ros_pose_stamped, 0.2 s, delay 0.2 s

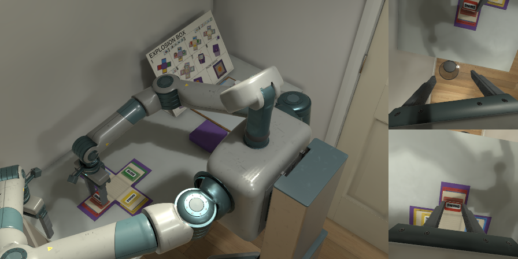R 544 218 34, 0 0 -100, 100 1 0, 53. L 555 467 120, 0 0 -100, -94 -35 0, 110. Base. Camera -356 746 1431, 44 -52 -73, -77 -64 0
right_pose: {position: {x: 0.5436, y: 0.2175, z: 0.0344}, orientation: {x: 0.704, y: 0.710, z: 0.001, w: 0.001}}
right_gripper: {position: 0.0527}
left_pose: {position: {x: 0.5549, y: 0.4668, z: 0.1197}, orientation: {x: 0.820, y: -0.572, z: -0.002, w: 0.001}}
left_gripper: {position: 0.1100}
base: {forward: 0.0000, left: 0.0000, turn_left: 0.000}

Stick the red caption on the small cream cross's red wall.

right_pose: {position: {x: 0.5429, y: 0.2180, z: 0.0195}, orientation: {x: 0.704, y: 0.710, z: 0.000, w: 0.001}}
right_gripper: {position: 0.0677}
left_pose: {position: {x: 0.5551, y: 0.4668, z: 0.1195}, orientation: {x: 0.820, y: -0.572, z: -0.002, w: 0.001}}
base: {forward: 0.0001, left: 0.0000, turn_left: 0.000}
